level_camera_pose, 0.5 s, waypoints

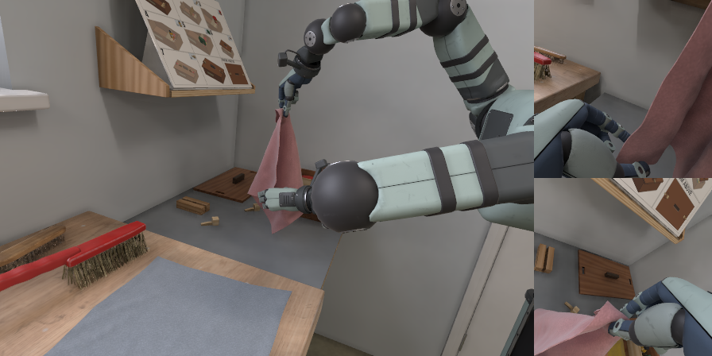R 58 93 799, 1 100 0, -39 0 92, 0, tips 12 42 104, 13 54 105, 6 38 53, -8 36 47. L 37 306 750, -26 41 87, 96 -1 28, 14, tips 13 -21 105, 13 -59 105, 5 -36 63, -8 -34 55. Base. Camera 1259, 3 32 95, 99 -10 0
R515523450501600500461500592000t500500500i500500500m500500500r500500500 L509577437474541587596499528014t500500500i500500500m500500500r500500500 B500500500

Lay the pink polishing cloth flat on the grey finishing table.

Rt502512495i502488496r500499501 L509577437474541587596499528003t500492500i500509500
